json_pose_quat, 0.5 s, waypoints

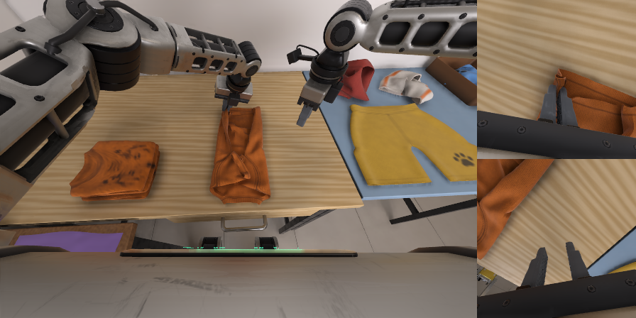R 447 -185 913, 1 0 -100, 83 -56 0, 31. L 579 47 837, 26 31 -91, 11 -95 -29, 4. Base. Head 0 58. Camera 109 0 1233, 53 0 -85, 0 -100 0
{"right": {"position": [0.447, -0.185, 0.913], "rotation": [0.001, 0.884, 0.467, 0.003], "gripper": 0.031}, "left": {"position": [0.579, 0.047, 0.837], "rotation": [0.155, -0.978, -0.035, -0.137], "gripper": 0.004}, "base": [0.000, 0.000, 0.000], "head": [0.002, 1.014]}

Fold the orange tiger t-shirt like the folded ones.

{"left": {"position": [0.581, 0.037, 0.827], "rotation": [0.198, -0.966, -0.003, -0.164], "gripper": 0.006}, "head": [0.002, 1.012]}
